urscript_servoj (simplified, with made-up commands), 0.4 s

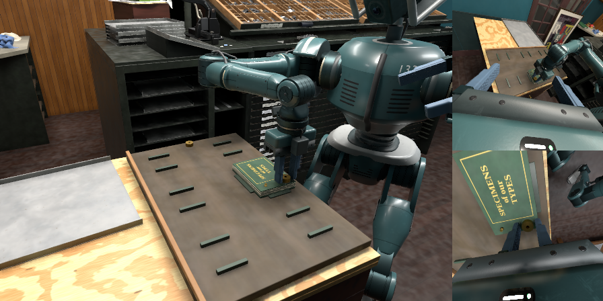R joints 93 37 -87 111 -87 93 -167, 413 -115 82, 1 0 -100, -87 49 -1, 31. L joints 68 45 -25 116 -82 76 8, 439 106 336, 37 -83 -42, -88 -45 13, 110. Torso joints 255. Base. Camera 1039 117 490, -74 -48 -47, -55 84 2
right: servoj([1.6219, 0.6380, -1.5271, 1.9297, -1.5123, 1.6219, -2.9100])
right: rq_move(184)
left: servoj([1.1838, 0.7825, -0.4326, 2.0267, -1.4307, 1.3186, 0.1315])
left: rq_move(0)
set_torso([0.255])
set_base([0.000, 0.000, 0.0000])

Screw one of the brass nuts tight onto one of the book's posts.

right: rq_move(214)
